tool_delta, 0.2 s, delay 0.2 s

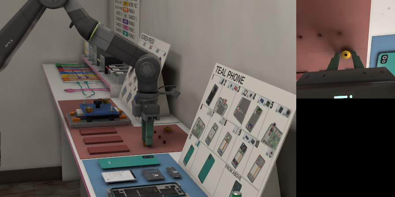R 4 475 1459, 0 100 0, 26 0 -97, 36. Base. Camera 498, 0 23 97, 100 -1 0

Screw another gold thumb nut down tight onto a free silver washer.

R500501508500500500464
